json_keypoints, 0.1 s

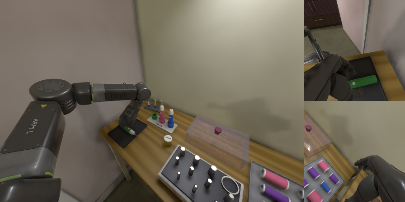R 380 -374 258, 0 0 -100, 100 0 0, 96, tips 15 -12 123, 21 106 124, 4 106 125, -13 107 122, -28 104 102. L 479 376 92, 29 43 -86, 96 -14 26, 22, tips 15 -21 124, 15 -72 125, 6 -43 74, -10 -40 66, -22 -39 59. Base. Head 24 25. Camera 163 37 501, 74 38 -55, 41 -91 -7
{"right": {"points": [380.7, -373.8, 377.6, 322.4, -373.6, 257.8, 438.4, -373.6, 257.5], "thumb": [15.0, -12.0, 123.1], "index": [21.1, 105.6, 124.2], "middle": [4.0, 106.3, 125.3], "ring": [-12.5, 106.7, 121.6], "little": [-28.1, 104.3, 102.2]}, "left": {"points": [443.4, 324.5, 194.6, 498.5, 372.9, 97.4, 458.7, 378.7, 86.6], "thumb": [15.0, -21.2, 124.2], "index": [15.3, -72.3, 125.1], "middle": [6.2, -43.4, 74.0], "ring": [-9.8, -40.0, 65.9], "little": [-21.6, -39.4, 59.2]}, "base": [0.0, 0.0, 0.000], "head": [0.426, 0.433]}

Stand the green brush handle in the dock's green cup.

{"right": {"points": [380.8, -373.7, 377.7, 322.5, -373.5, 257.8, 438.5, -373.5, 257.6]}, "left": {"points": [441.4, 317.9, 160.8, 495.9, 374.5, 67.7, 456.2, 384.6, 60.0], "thumb": [15.6, -21.2, 124.2], "index": [15.2, -71.8, 125.1], "middle": [6.1, -43.4, 74.1], "ring": [-9.9, -39.9, 66.3], "little": [-20.8, -39.5, 59.3]}, "base": [-0.1, 0.0, 0.000]}
